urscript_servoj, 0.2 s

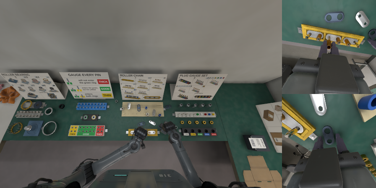R joints -27 8 -12 99 -5 -72 -41, 240 -202 20, 0 0 -100, 86 -51 0, 45. L joints -8 12 -62 101 32 -86 31, 201 2 87, 1 1 -100, 0 -100 -1, 16. Torso joints 643. Base. Head 0 69. Camera 216 0 950, 36 0 -93, 0 -100 0
servoj([-0.4634, 0.1310, -0.2017, 1.7360, -0.0851, -1.2582, -0.7178]) # right
rq_move(134) # right
servoj([-0.1418, 0.2131, -1.0875, 1.7624, 0.5631, -1.5023, 0.5376]) # left
rq_move(212) # left
set_torso([0.643])
set_base([0.000, 0.000, 0.0000])
set_head([0.0003, 1.1984])

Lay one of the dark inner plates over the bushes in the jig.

servoj([-0.4558, 0.1322, -0.2059, 1.7096, -0.0829, -1.2383, -0.7163]) # right
servoj([-0.1648, 0.1929, -1.0532, 1.7208, 0.5457, -1.4583, 0.5207]) # left
rq_move(231) # left
set_base([0.000, 0.000, -0.0001])
